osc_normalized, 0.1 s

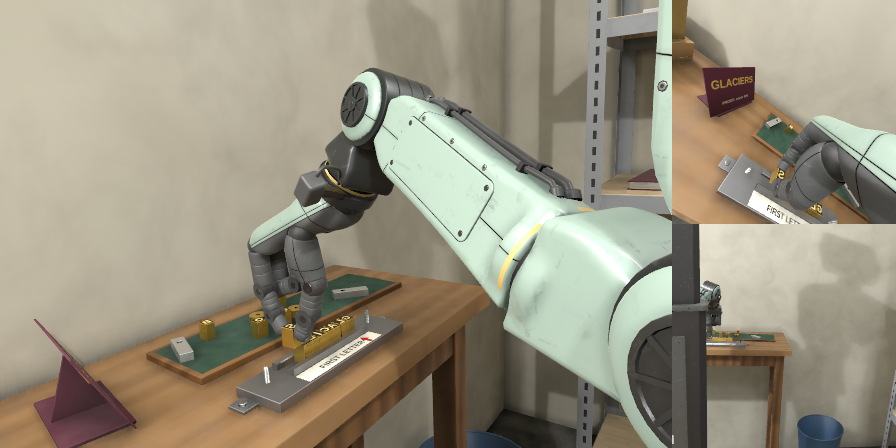R 422 -242 63, 3 -1 -100, 95 -32 3, 4, tips 20 40 148, 22 71 150, 8 54 76, -13 52 67. Base. Camera 153 254 285, 38 -91 -19, -93 -37 -6

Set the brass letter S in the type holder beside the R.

[0.000, 0.000, -0.010, 0.000, 0.000, -0.008, 1.00, 0.000, 0.000, 0.000, 0.000, 0.000, 0.000, 0.000, 0.000, 0.000, 0.000, 0.000, 0.000, 0.000, 0.000, 0.000]
